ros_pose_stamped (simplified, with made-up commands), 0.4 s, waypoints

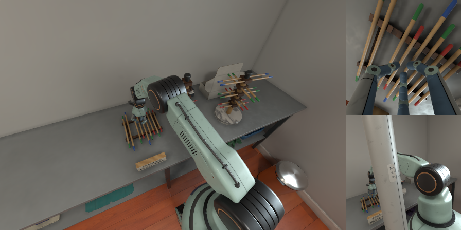R 623 190 53, 0 16 -99, 1 -99 -16, 19, tips 0 -18 147, 15 8 147, -15 9 147. Base. Head -22 50. Camera 39 181 766, 59 -24 -77, -38 -93 0
pose: {position: {x: 0.6231, y: 0.1899, z: 0.0531}, orientation: {x: -0.997, y: -0.005, z: -0.003, w: 0.079}}
gripper: {position: 0.0187}
thumb: {thumb_x: 0.0000, thumb_y: -0.0176, thumb_z: 0.1468}
index: {index_x: 0.0150, index_y: 0.0084, index_z: 0.1468}
middle: {middle_x: -0.0148, middle_y: 0.0088, middle_z: 0.1466}
base: {forward: 0.0000, left: 0.0000, turn_left: 0.000}
head: {pan: -0.386, tilt: 0.878}

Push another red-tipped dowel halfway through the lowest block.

pose: {position: {x: 0.6242, y: 0.1935, z: 0.0368}, orientation: {x: -0.996, y: -0.012, z: -0.001, w: 0.084}}
gripper: {position: 0.0186}
thumb: {thumb_x: 0.0000, thumb_y: -0.0184, thumb_z: 0.1468}
index: {index_x: 0.0153, index_y: 0.0089, index_z: 0.1461}
middle: {middle_x: -0.0147, middle_y: 0.0088, middle_z: 0.1466}
base: {forward: 0.0000, left: -0.0001, turn_left: 0.000}
